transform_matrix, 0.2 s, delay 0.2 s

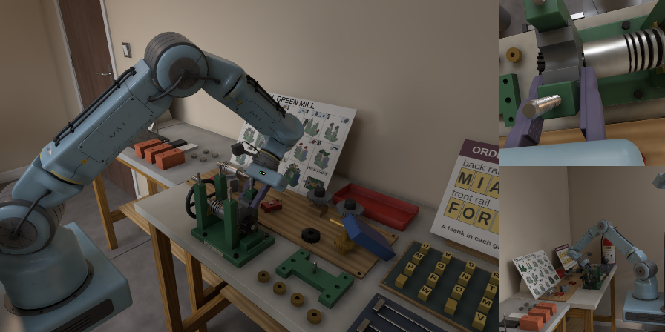R 462 -186 971, -72 1 -69, 1 100 1, 31. Base. Camera 0 -670 1369, 64 64 -42, 71 -71 -1
matrix: -0.690 0.006 -0.723 0.462 0.000 1.000 0.008 -0.186 0.723 0.005 -0.690 0.971; gripper: 0.031
base: 0.000 0.000 0.000

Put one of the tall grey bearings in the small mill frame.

matrix: -0.688 0.005 -0.726 0.462 0.001 1.000 0.006 -0.187 0.726 0.003 -0.688 0.962; gripper: 0.000
